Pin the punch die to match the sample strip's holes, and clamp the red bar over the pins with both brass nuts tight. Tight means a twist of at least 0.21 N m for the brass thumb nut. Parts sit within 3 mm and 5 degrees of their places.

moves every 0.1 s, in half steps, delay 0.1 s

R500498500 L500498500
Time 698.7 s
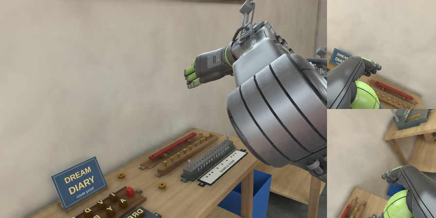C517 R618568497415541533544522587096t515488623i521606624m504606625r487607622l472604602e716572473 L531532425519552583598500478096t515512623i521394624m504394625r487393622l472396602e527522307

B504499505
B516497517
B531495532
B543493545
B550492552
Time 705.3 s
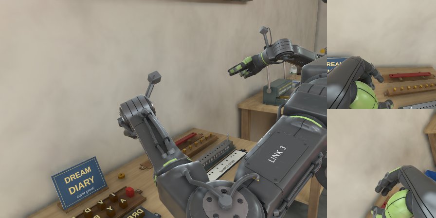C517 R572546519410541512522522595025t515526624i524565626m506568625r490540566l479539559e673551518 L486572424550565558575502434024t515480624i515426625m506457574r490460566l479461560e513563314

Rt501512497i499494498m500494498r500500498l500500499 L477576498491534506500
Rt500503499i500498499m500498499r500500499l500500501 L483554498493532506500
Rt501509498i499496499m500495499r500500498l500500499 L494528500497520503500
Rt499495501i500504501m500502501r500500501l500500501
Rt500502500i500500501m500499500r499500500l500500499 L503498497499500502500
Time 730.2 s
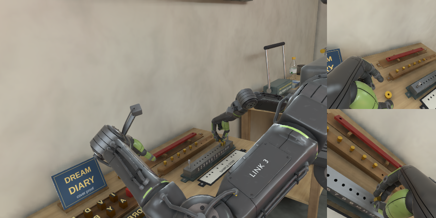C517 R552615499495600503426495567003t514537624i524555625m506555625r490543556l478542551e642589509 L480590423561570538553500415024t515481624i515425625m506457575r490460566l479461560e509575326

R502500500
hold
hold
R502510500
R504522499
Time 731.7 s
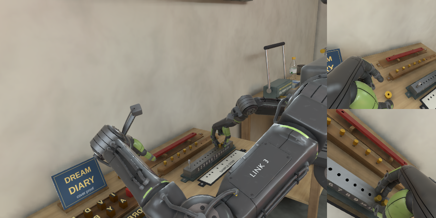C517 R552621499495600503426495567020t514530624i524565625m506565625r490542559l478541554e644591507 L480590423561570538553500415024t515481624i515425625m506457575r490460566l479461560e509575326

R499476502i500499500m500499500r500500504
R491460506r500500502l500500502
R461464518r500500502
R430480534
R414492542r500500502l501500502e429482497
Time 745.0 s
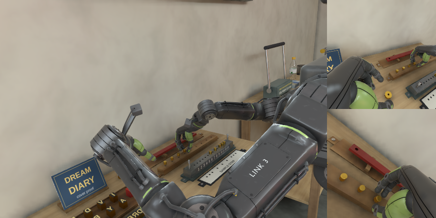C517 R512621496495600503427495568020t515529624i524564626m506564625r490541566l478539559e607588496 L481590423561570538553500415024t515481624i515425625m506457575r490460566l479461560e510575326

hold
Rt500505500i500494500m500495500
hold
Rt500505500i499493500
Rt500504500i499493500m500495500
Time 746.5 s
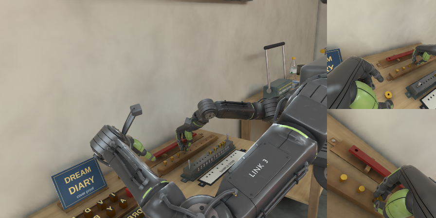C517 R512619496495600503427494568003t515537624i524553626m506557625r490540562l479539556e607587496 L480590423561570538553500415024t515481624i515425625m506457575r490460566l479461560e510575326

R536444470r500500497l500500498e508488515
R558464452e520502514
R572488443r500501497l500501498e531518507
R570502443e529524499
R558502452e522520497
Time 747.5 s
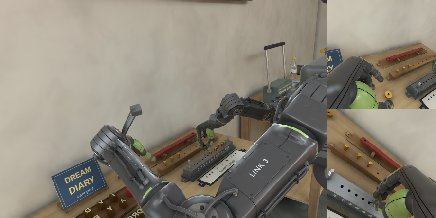C517 R533613478495600503427494568002t516537624i524553625m506557625r490542557l478541551e616591498 L480590423561570538553500415024t515481624i515425625m506457575r490460566l479461560e510575326

hold
R502498500
R500502500
R500506500500498500500
R502510500
R504512499
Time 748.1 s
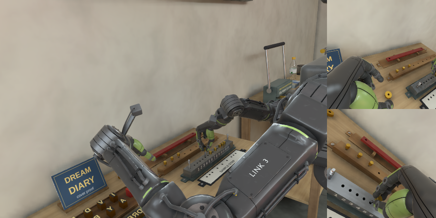C517 R532614478496600503426495567002t516537624i524553625m506557625r490542556l478541551e616591498 L480590423561570538553500415024t515481624i515425625m506457575r490460566l479461560e510575326

R504508501
hold
hold
R502498500
R502500500
R502510500
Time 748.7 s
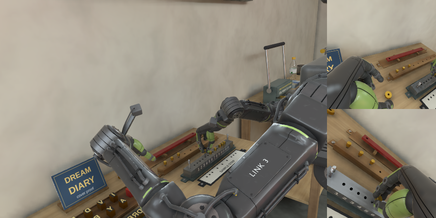C517 R532616478496600503426495567002t516537624i524553625m506557625r490542556l478541551e617592498 L480590423561570538553500415024t515481624i515425625m506457575r490460566l479461560e510575326

R504520499
R504522499
R502518501t501508498i499497499m500495498
Rt500502499i500499499m500498499
R504502499t500499500i500501500m500501500
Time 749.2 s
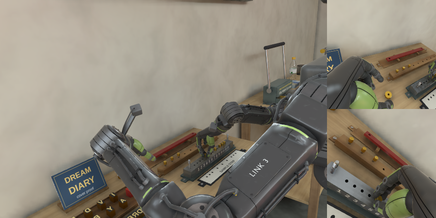C517 R532621478496600503426495567003t516537624i524553625m506557625r490542556l478541551e618594497 L480590423561570538553500415024t515481624i515425625m506457575r490460566l479461560e510575326

R504498499t500497500i500503500m500503500
Rt500495500i500505500m500505500
Rt500492500i500513500m500508500r500500503l500499502
Rt500495500i499511500r500499504l501498505
Ri499506500m500502500r500498507l500499504
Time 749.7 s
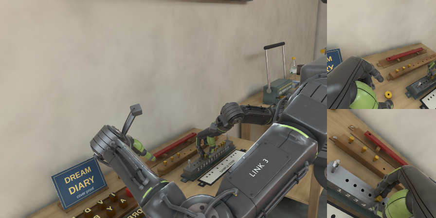C517 R533621478496600503426495567017t515531624i524562625m506564625r490542557l478541552e618594497 L480590423561570538553500415024t515481624i515425625m506457575r490460566l479461560e510575326

R502494501r500500504
R499476502i500498500r500500503l500500502
R489460505r500500502
R458464515r500500502
R426480525r500500502l500500502e444470491
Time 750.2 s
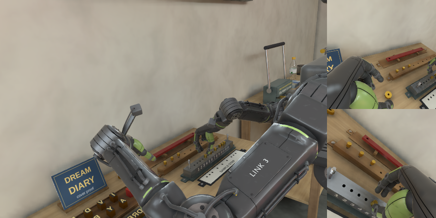C517 R530616479495600503426495567020t515529624i524564625m506565625r490541564l478540557e616593498 L480590423561570538553500415024t515481624i515425625m506457575r490460566l479461560e510575326

R407492532r500500502e435464486
R405500534
R422514528r500499501l501500501
R449526519
R476530510
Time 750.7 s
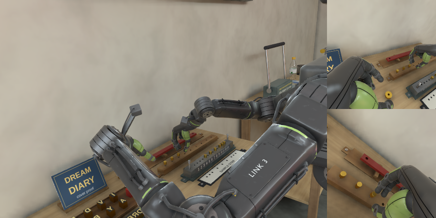C517 R507617487496600503426495567020t515529624i524564625m506565625r490541566l478540559e601585493 L480590423561570538553500415024t515481624i515425625m506457575r490460566l479461560e509575326

R495526503l500499501
R502516500
hold
hold
Rl501500500
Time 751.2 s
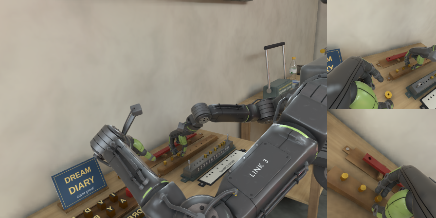C517 R505621488495600503426495568020t515529624i524564625m506565625r490540566l478539560e600586491 L480590423561570538553500415024t515481624i515425625m506457575r490460566l479461560e510575326

Rt500504500i500495500m500495500
R504498501
Ri500495500m500495500
Rt500503500i500495500m500495500
Rt500503500i500495500m500495500
Rt499503500i500494500m500495500
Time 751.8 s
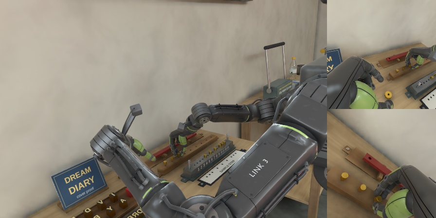C517 R505622488495600503426495567010t516533624i524558626m506559625r490540566l479539560e600586491 L480590423561570538553500415024t515481624i515425625m506457575r490460566l479461560e510575326

Rt499504500i500494500m500497500
Rt500502499i499498499m500499499
Rt501507498i499497498m499497498r500500498l500501498
Rt502511496i498496497m499495497r500500497l501500497
R502494500
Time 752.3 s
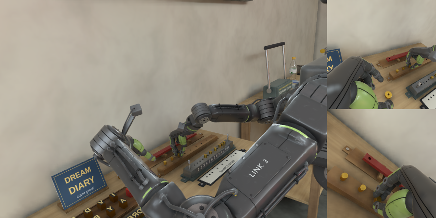C517 R505621488495600503426495568005t515535624i524555626m506556625r490540566l479539560e600586491 L480590423561570538553500415024t515481624i515425625m506457575r490460566l479461560e510575326

R502478500i499494498m500494498r500500497l501500497
R505460497t501509497r500500497
R519448487l500500498
R538444472i498494498r500500497l500500498
R561462456e520506514
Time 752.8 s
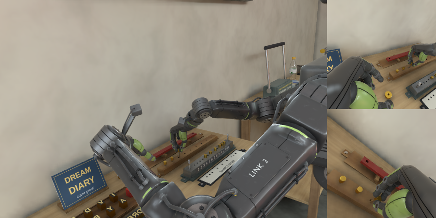C517 R506616487495600503426494567003t516537624i524554625m506555625r490540562l479539556e600585492 L480590423561570538553500415024t515481624i515425625m506457575r490460566l479461560e510575326

R575488444r500501497l500501498e527518510
R571500447e528524503
R561504454e520522499
R542510469t500509497r500501498l500501498
R525514483
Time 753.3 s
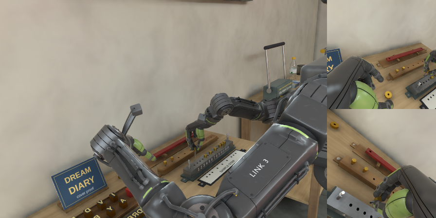C517 R523611474495600503426494567003t516537624i524554625m506555625r490541558l479540553e606589494 L481590423561570538553500415024t515481624i515425625m506457575r490460566l479461560e510575326

R511508493
Rr500501499l500501499
R502498500
hold
hold
R502502501
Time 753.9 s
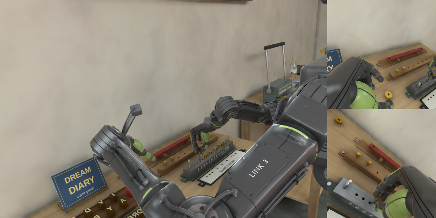C517 R526613471496600503426495567003t516537624i524554625m506555625r490542556l478542551e608591494 L480590423561570538553500415024t515481624i515425625m506457575r490460566l479461560e509575326

R502504501
R502510501
R502512501
R504508501
R504502499
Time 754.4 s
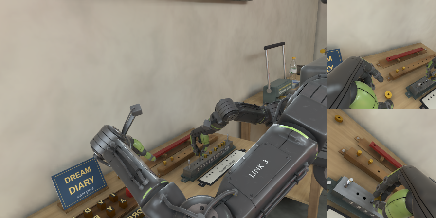C517 R526616472496600503426495567003t516537624i524554625m506555625r490542556l478542551e609592494 L480590423561570538553500415024t515481624i515425625m506457575r490460566l479461560e509575326

hold
hold
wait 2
R502510500
R502520500t499509497m500494497r499501500
R504522501
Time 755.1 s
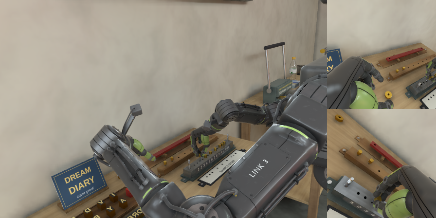C517 R526616472496600503426495567003t516537624i524554625m506555625r490542556l478542551e609592493 L480590423561570538553500415024t515481624i515425625m506457575r490460566l479461560e509575326

R504518501t499507498i499496498m500496497
R504510499t500502499i500499499m500498499r501500500
Rt500499500i500501500m500501500r501499500
R502500500t500497500i500503500m500503500
Rt500495500i500505500m500505500
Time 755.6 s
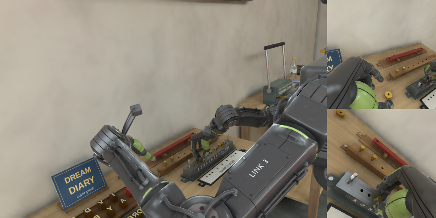C517 R526621472496600503426495567005t516536624i524556625m506556625r490542556l478542551e610594493 L480590423561570538553500415024t515481624i515425625m506457575r490460566l479461560e509575326

Rt500492501i499510500m500509500r499500503l500498504
Rt500495501i500508500r500499504l500499503
Ri500504500m500504500r500499508l501498506
R502494500l501499502
R500474500m500499500l500500502
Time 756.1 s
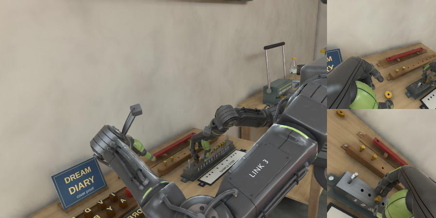C517 R526621472496600503426495567022t515529625i524565625m506565625r490541560l478540554e610594493 L480590423561570538553500415024t515481624i515425625m506457575r490460566l479461560e509575326

R491458504r499500502l500500502
R456464515r500500502
R422480526e445464487
R402492529l500500502e436460477
R403500531e439462470
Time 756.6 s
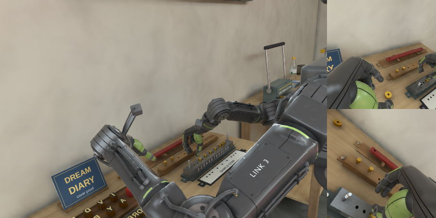C517 R517615474496600503426495567021t515529625i524564625m506565625r490541566l478540558e603589491 L481590423561570538553500415024t515481624i515425625m506457575r490460566l479461560e509575326

R421514524e452468473
R447526518l501499501e466470486
R473530509e481476499
R495526503e493484504
R502516501e499494502
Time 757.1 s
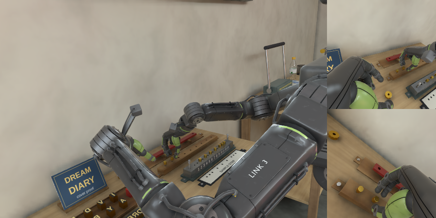C517 R498619480496600503426495568021t515529625i524564625m506565625r491541566l479539560e592580487 L480590423561570538553500415024t515481624i515425625m506457575r490460566l479461560e509575326

hold
hold
hold
Rt500506500i500495500m500495500
hold
Rt500506500i500495500m500494500
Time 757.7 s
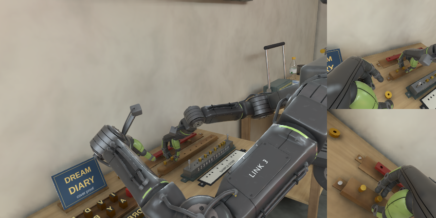C517 R498622480495600503426495568019t515530625i524564625m506564626r491541566l479539560e592580488 L480590423561570538553500415024t515481624i515425625m506457575r490460566l479461560e510575326

Rt500505500i500495500m500494500
Rt500505500i500495500m500494500
Rt499505500i500495500m500494500
Rt499500499i500496500m500500499
Rt500506498i499498499m500497498
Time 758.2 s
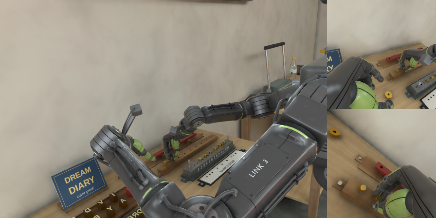C517 R498622480495600503427495568005t515536625i524557626m507556626r491541566l479539560e592580488 L480590423561570538553500415024t515481624i515425625m506457575r490460566l479461560e509575326

Rt501511496i498497498m499495497r499500497l500500498
Rt501513496m499494497l501500497
R504494499t501510497m500495498
R504476499i499496499m500495498r500500497l501501497
R506458499
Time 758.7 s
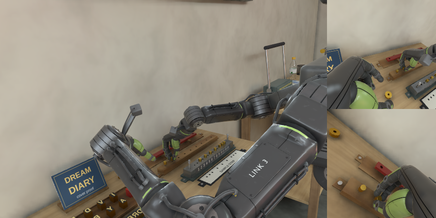C517 R498622480495600503426495568004t515538624i523557625m506556625r490540563l479539557e592580488 L480590423561570538553500415024t515481624i515425625m506457575r490460566l479461560e509575326

R524446490r500500497l500500497
R548446480
R570466468i499495498r500501497l500500498e530506528
R587488460t500510497i499494498l500501498e537518526
R585500462t500511496m500494497r500501497e535522518
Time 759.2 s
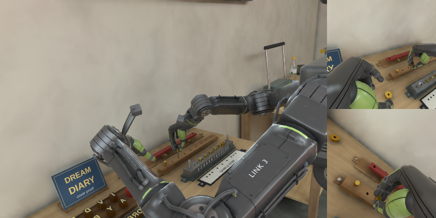C517 R507611476495600503426494567004t516537624i523557626m506556626r490540560l479539554e595578493 L480590423561570538553500415024t515481624i515425625m506457575r490460566l479461560e510575326

R572504467t501512496i499494498l500501498e528520512
R550510477r500501498
R528514487l500501499
R513510495t500512496
hold
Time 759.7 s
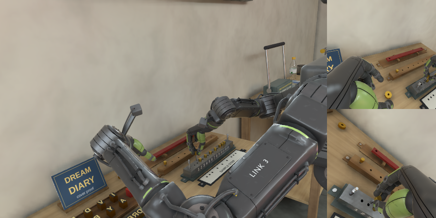C517 R523613468495600503426495567003t516537624i524556626m507556626r490542557l478541551e603583496 L480590423561570538553500415024t515481624i515425625m506457575r490460566l479461560e509575326

R504498499
hold
hold
R502500500
R500504500
R502510500
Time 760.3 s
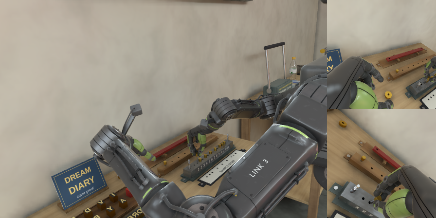C517 R523614468496600503426495567003t515538624i524556626m507556626r490542556l478541551e603584496 L480590423561570538553500415024t515481624i515425625m506457575r490460566l479461560e509575326

R502512500
R502508501
hold
hold
hold
R504510499
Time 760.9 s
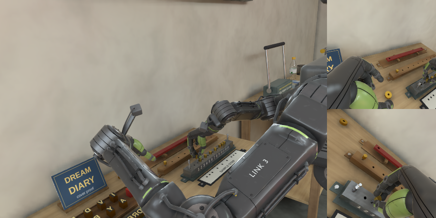C517 R523616468496600503426495567003t515538624i524556626m507556626r490542556l478541551e604585496 L480590423561570538553500415024t515481624i515425625m506457575r490460566l479461560e509575326

R504522499
R504524501
R502518501t500509497i499495498m499495498r500501499
R502510500t500503499i500498499m500498499r500501500
Rt500499500i500501500m500501500r500499500
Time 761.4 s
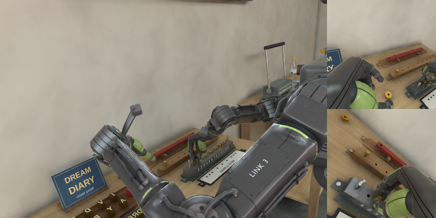C517 R523620468496600503426495567004t515538624i524556626m507556626r490542556l478541551e605587495 L480590423561570538553500415024t515481624i515425625m506457575r490460566l479461560e509575326

Rt500497500i500504500m500504500r500499500
Rt500495500i500505500m500505500
Rt500492500i500508500m500509500r500499504l500500503
Rt500494500i500505500m500506500l500499503
Rt500497500m500503500r500499508l501498506
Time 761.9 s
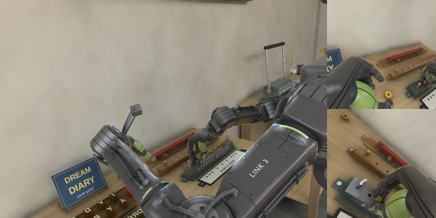C517 R523621468496600503426495567014t515532625i524562625m506562626r490541557l478541552e605587495 L480590423561570538553500415024t515481624i515425625m506457575r490460566l479461560e509575326

hold
Rl500500503
R502494500r500500502l500500502
R502478500l500500502
R494464501
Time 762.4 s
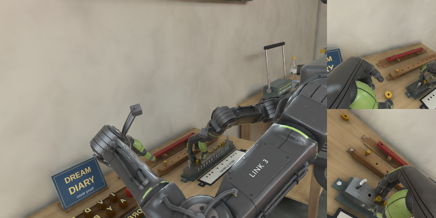C517 R523621468496600503426495567021t515529625i524564625m506565626r490540565l478539557e605587495 L480590423561570538553500415024t515481624i515425625m506457575r490460566l479461560e509575326

R468466504r500500501
R438476509e454470481
R420488512e446468472
R414496511e444468465
R414500511e440452466
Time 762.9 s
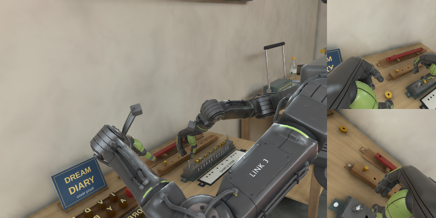C517 R511614470496600503426495567020t515529625i524564625m506565626r490540566l479539559e596581491 L480590423561570538553500415024t515481624i515425625m506457575r490460566l479461560e510575326

R418500510e443436469
R436514510e455450470
R460528506e470474472
R484532504e485496481
R497522503
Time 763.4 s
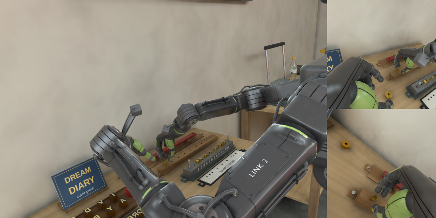C517 R491618472496600503427496568020t515529625i524564625m506565626r490540566l479539559e584569483 L480590423561570538553500415024t515481624i515425625m506457575r490460566l479461560e510575326

R504514501
hold
hold
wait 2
Rt500505500i500495500m500494500
hold
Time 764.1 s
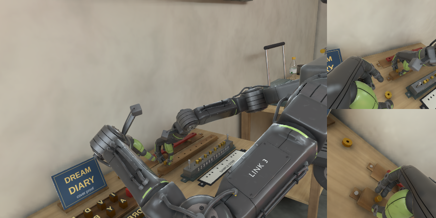C517 R491622472496600503427495568020t515529625i524564625m506565626r490540566l479539559e584570482 L480590423561570538553500415024t515481624i515425625m506457575r490460566l479461560e510575326

Rt500505500i500495500m500494500
Rt500505500i500495500m500494500
Rt500505500i500495500m500494500
Rt500505500i500494500m500494500
Rt500502499i499498499m500498499
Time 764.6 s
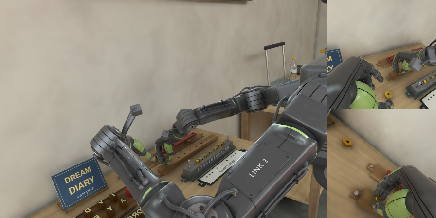C517 R491622472496600503427495568006t515535625i524557626m506556626r490540566l479539559e584570482 L480590423561570538553500415024t515481624i515425625m506457575r490460566l479461560e510575326

Rt500506498i499497499m500497498r500500499
Rt501511496i498496498m499495497r500500497l500500497
Rt501513496i499495498m499494497l501500497
R504494499r500500497
R504476499i499493498m500494497r500500497l501501498e495480505
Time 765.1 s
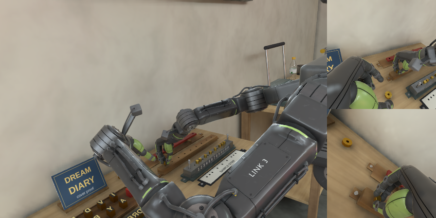C517 R491622472496600503427495568004t516537624i524556626m506555626r490540564l479539557e584570482 L480590423561570538553500415024t515481624i515425625m506457575r490460566l479461560e510575326

R506456499l501501498e495464514
R529446493i498492497r500500497l500500498e507468529
R558448485m500496498r500500497l500500498e523480544
R584466481e535496549
R599486475t500511496r499501497l500501498e543510547
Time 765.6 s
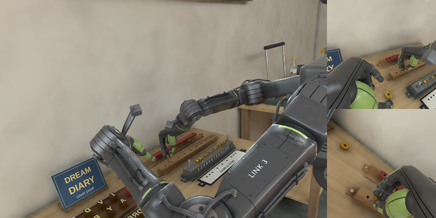C517 R497612470495600503426495568002t516538624i524557626m506553625r491540560l479540554e586564489 L480590423561570538553500415024t515481624i515425625m506457575r490460566l479461560e510575326

R595500476e541514539
R581504480e532514527
R556510486r500501499l500501499e520510516
R532514490e512512505
R516510496
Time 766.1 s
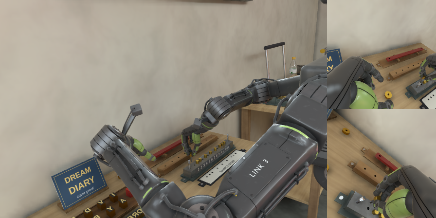C517 R518612465496600503426495568002t516538624i524557626m506553625r490541557l478541552e596567499 L481590423561570538553500415024t515481624i515425625m506457575r490460566l479461560e509575326

Rm500497499r500501499l500500499
hold
hold
R502500501
R502504501
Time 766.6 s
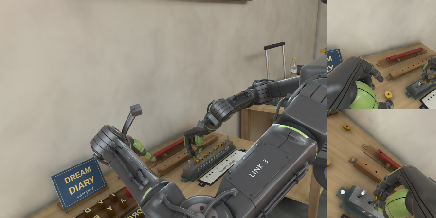C517 R520613465496600503426495568002t516538624i524557626m506553625r490542556l478542551e596568499 L480590423561570538553500415024t515481624i515425625m506457575r490460566l479461560e509575326

R502510501
R504512499
R504508499
hold
hold
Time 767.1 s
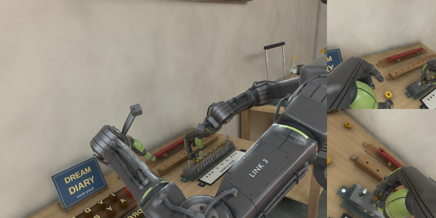C517 R520616465496600503427495568002t516538624i524557626m506553625r490542556l478541551e597570499 L480590423561570538553500415024t515481624i515425625m506457575r490460566l479461560e510575326

hold
R502510500
R502520500
R504524499
R502518500t500508498i498493498m500498499r500501500
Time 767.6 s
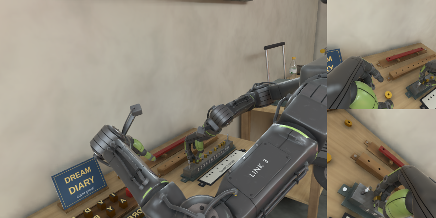C517 R520619465496600503427495568002t516538624i524557626m506553625r490542556l478541551e597571499 L480590423561570538553500415024t515481624i515425625m506457575r490460566l479461560e510575326

R504514499t500503499i500498499m500500501r500501500
Rt500499500i500501500m500502501r500499500
Rt500497500i500504500m500505502r500499500
Rt500496500i500506500m500507502
Rt500492500i500508500m500515503r500499504l500499504
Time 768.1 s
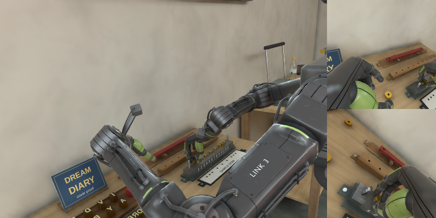C517 R520620465496600503427495568006t515535624i524559626m506552623r490542556l478541551e597572498 L480590423561570538553500415024t515481624i515425625m506457575r490460566l479461560e509575327

Rt500494500i500505500m501517503l500499503
Rt500497500m501518504r500499507l501498506
Rm501515504r500499505l500500503
Ri500499500m500500501r500499504l500500503
R504494499m500495500l500500502
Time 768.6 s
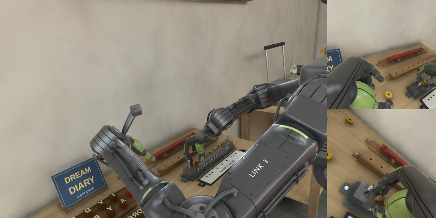C517 R520621465496600503427496568024t515529624i524565626m507571626r490540563l478540556e597573498 L480590423561570538553500415024t515481624i515425625m506457575r490460566l479461560e509575327

R504476499r500500502l501499503
R503456505m500496499
R512442522e505466521
R521440542e521462534
R533462564e542472543
